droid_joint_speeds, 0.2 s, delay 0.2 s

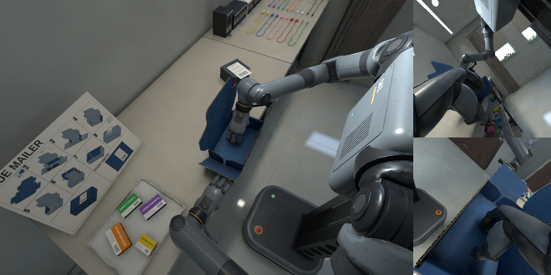R joints 23 42 -48 115 61 -72 -36, 424 -65 823, 0 -15 -99, -5 99 -15, 48, tips 17 13 124, 26 76 124, 6 79 124, -16 81 121. L joints -5 45 -12 94 126 -83 -97, 363 186 826, -7 -71 -70, 3 70 -71, 58, tips 17 -9 124, 27 -83 125, 6 -83 124, -16 -84 121. Torso joints 694. Base. Camera 270 418 1565, 31 -45 -84, -85 -52 -4

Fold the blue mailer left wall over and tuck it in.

[0.00, 0.00, 0.00, 0.00, 0.00, 0.00, 0.00, 0.38, 0.000, 0.000, 0.000, 0.000, 0.007, 0.000, 0.000, 0.008, 0.002, 0.000, 0.000, 0.000, 0.12, 0.10, -0.11, 0.39, -0.26, 0.34, 0.46, 0.67, 0.000, -0.013, 0.000, -0.002, 0.006, 0.000, 0.000, 0.005, 0.000, 0.000, 0.000, 0.000, 0.000, 0.000, 0.000, 0.00]
